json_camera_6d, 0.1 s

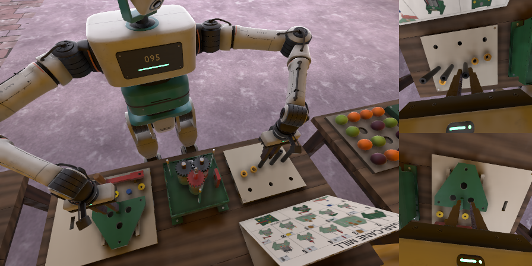R -323 274 642, -2 59 81, -97 20 -16, 28. L 283 99 749, -1 59 81, -97 20 -16, 20. Base. Camera 760, 2 -59 -81
{"right": {"position": [-0.323, 0.274, 0.642], "rotation": [0.254, 0.787, -0.563, -0.967, 0.197, -0.161], "gripper": 0.028}, "left": {"position": [0.283, 0.099, 0.749], "rotation": [0.260, 0.782, -0.567, -0.965, 0.203, -0.164], "gripper": 0.020}, "base": [0.000, 0.000, 0.000]}

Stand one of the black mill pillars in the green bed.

{"right": {"position": [-0.323, 0.274, 0.642], "rotation": [0.254, 0.787, -0.563, -0.967, 0.197, -0.161], "gripper": 0.028}, "left": {"position": [0.283, 0.099, 0.749], "rotation": [0.259, 0.781, -0.568, -0.966, 0.202, -0.163], "gripper": 0.000}, "base": [0.000, 0.000, 0.000]}
